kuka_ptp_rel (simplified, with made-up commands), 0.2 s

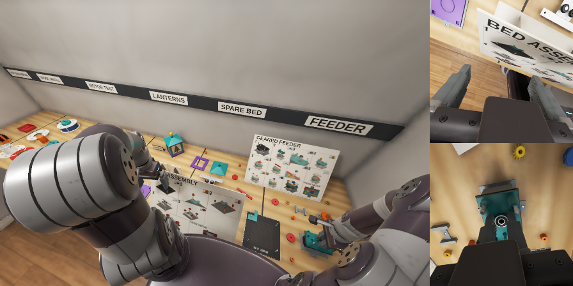R joints 35 20 32 115 0 13 55, 300 -358 867, 0 0 -100, -100 1 0, 21. L joints 42 -10 8 131 0 50 -30, 235 349 1073, 1 1 -100, 21 -98 -1, 94. Torso joints 703. Base. Camera 19 25 1584, 69 22 -69, 30 -95 0

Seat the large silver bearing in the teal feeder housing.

R: PTP_REL {A1 -0.03, A2 0.15, A3 0.05, A4 -0.09, A5 -0.05, A6 -0.10, A7 0.07}
R: GRIP(0.3)
